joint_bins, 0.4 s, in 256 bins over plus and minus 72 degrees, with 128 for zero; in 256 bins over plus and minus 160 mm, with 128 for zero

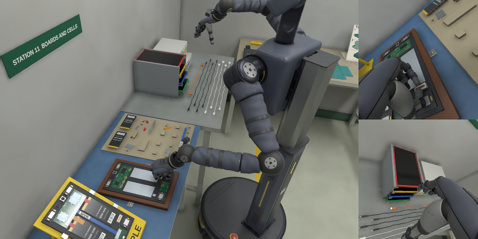R joints 109 27 -85 110 -106 93 -98, 504 -38 428, 0 0 -100, 100 0 0, 96, tips 15 -12 123, 21 106 124, 4 106 125, -13 107 122, -28 104 102. L joints -51 12 43 119 35 -44 10, 191 511 19, 4 -1 -100, -81 -59 -3, 2, tips 17 -34 107, 19 -56 109, 7 -45 63, -10 -43 55, -22 -42 51. Torso joints 738. Base. Camera -428 1020 957, 57 -55 -61, -67 -74 5

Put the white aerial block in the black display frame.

128 128 128 128 128 128 128 255 128 128 128 128 128 128 128 128 128 128 128 128 128 128 128 128 128 128 128 128 128 128 26 128 132 128 127 121 128 128 128 130 128 129 130 128 129 130 128 128 128 128
